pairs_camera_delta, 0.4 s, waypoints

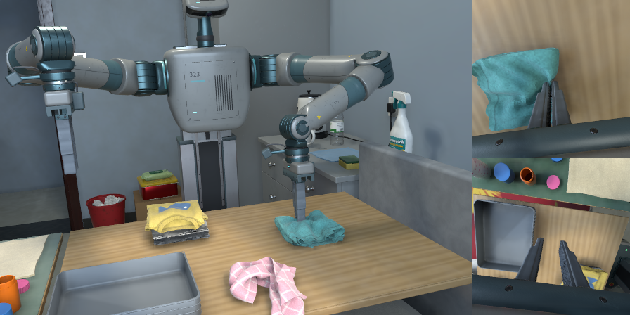R -361 19 957, 6 97 23, -27 -21 94, 30. L 180 172 1235, 7 99 14, -21 -12 97, 4. Base. Camera 478, -5 -97 -23

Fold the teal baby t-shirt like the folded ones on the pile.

R: position x=+0 y=+0 z=+0 rotation rx=+0.0 ry=+0.0 rz=+0.1 | L: position x=-1 y=-46 z=-20 rotation rx=+3.1 ry=+1.1 rz=+0.6 grip=-4 | base forward=+0 left=+0 turn_left=+0.0
